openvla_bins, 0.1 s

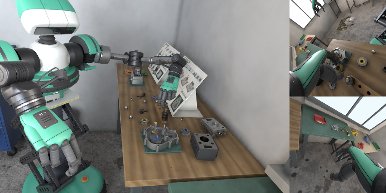R -197 152 455, -10 89 44, 85 30 -43, 58, tips 15 10 125, 24 83 125, 6 84 126, -10 40 66, -22 39 59. L 95 28 977, -10 90 43, 42 -35 84, 32, tips 17 -23 124, 24 -70 125, 6 -70 125, -10 -43 56, -22 -42 51. Base. Camera 574, 10 -90 -43

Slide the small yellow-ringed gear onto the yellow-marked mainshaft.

128 128 128 128 128 128 155 128 128 128 128 128 128 128 128 128 128 128 128 128 128 128 123 136 114 128 126 127 46 128 128 128 128 128 128 128 128 128 128 128 128 128 128 128 128 128 128
